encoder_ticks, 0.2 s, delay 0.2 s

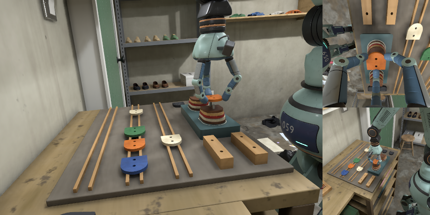R joints -7 7 128 -2 37 39, 341 45 104, 0 0 -100, 86 -51 0, 43, tips 0 -30 146, 25 15 147, -26 15 147. Torso joints 274. Base. Camera 525 537 229, -10 -96 -28, -99 12 -7
1963,2130,3510,2026,2464,2496,43,0,-30,146,25,15,147,-26,15,147,274,0,0,2048

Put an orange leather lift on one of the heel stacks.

1963,2135,3519,2026,2441,2502,28,0,-14,140,5,3,137,-7,4,138,274,0,0,2048
